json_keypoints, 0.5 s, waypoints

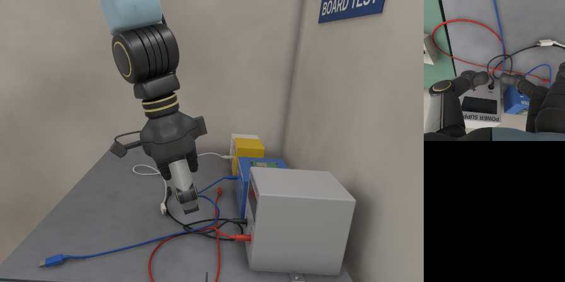R 698 -273 90, 27 -13 -95, 38 93 -1, 19, tips 0 -22 158, 30 124 157, 0 20 160, -30 125 157. Camera 413 -744 378, 55 79 -29, 83 -55 7
{"arm": {"points": [664.9, -258.4, 204.4, 690.4, -291.5, 90.3, 705.0, -255.4, 89.7], "thumb": [0.0, -22.4, 157.7], "index": [30.3, 124.4, 157.2], "middle": [0.0, 19.9, 160.3], "ring": [-30.3, 124.7, 157.0]}}

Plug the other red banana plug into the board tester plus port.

{"arm": {"points": [743.2, -193.9, 177.2, 784.8, -200.5, 63.2, 776.8, -162.5, 64.7], "thumb": [0.0, -22.8, 158.3], "index": [30.3, 124.4, 157.3], "middle": [0.0, 20.6, 160.2], "ring": [-30.3, 125.0, 156.7]}}
